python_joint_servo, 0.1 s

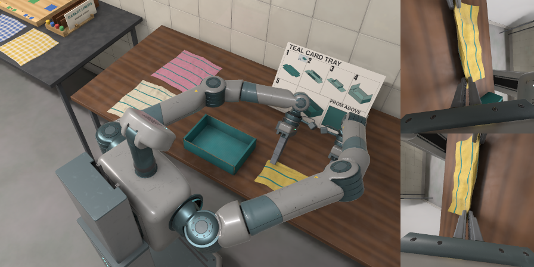R joints 105 30 -124 66 -55 109 107, 593 -334 31, -61 -12 -78, 77 16 -62, 7. L joints 91 -5 -93 53 129 -101 -17, 549 -132 31, -61 -13 -78, -76 -16 62, 8. Torso joints 509. Base. Camera -228 -602 1257, 41 49 -77, 73 -68 -4
right.servo_j([1.840, 0.521, -2.172, 1.157, -0.961, 1.901, 1.866])
right.gripper.move(0.007)
left.servo_j([1.581, -0.086, -1.619, 0.923, 2.244, -1.758, -0.302])
left.gripper.move(0.008)
torso.move(0.509)
base.move(0.000, 0.000, 0.000)

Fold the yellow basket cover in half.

right.servo_j([1.815, 0.486, -2.174, 1.089, -0.964, 1.925, 1.836])
right.gripper.move(0.004)
left.servo_j([1.565, -0.107, -1.616, 0.846, 2.246, -1.796, -0.346])
left.gripper.move(0.007)
